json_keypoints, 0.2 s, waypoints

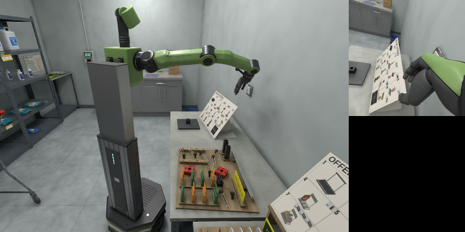R 407 -645 1231, -8 26 -96, 99 16 -4, 36, tips 15 22 124, 24 72 125, 6 73 125, -10 40 66. Base. Camera -829 -811 1579, 81 42 -42, 47 -88 1
{"arm": {"points": [417.1, -676.0, 1346.9, 379.8, -650.0, 1232.4, 434.7, -640.8, 1230.1], "thumb": [15.0, 21.8, 123.9], "index": [23.5, 72.3, 125.3], "middle": [6.4, 72.7, 124.9], "ring": [-10.2, 40.2, 66.1]}, "base": [0.0, 0.0, 0.000]}

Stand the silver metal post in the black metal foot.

{"arm": {"points": [409.9, -684.0, 1338.7, 374.6, -656.7, 1223.9, 430.1, -650.0, 1222.0], "thumb": [15.1, 21.5, 124.0], "index": [23.5, 72.5, 125.3], "middle": [6.4, 72.8, 124.9], "ring": [-10.2, 40.2, 66.2]}}
